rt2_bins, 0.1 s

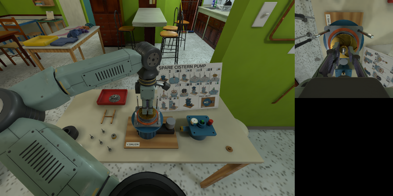R 590 0 201, 0 0 -100, 100 0 0, 24. Base. Head 0 43. Camera 239 0 593, 73 0 -68, 0 -100 0

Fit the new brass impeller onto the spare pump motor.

0 128 128 128 128 128 128 172 128 128 128 128 128
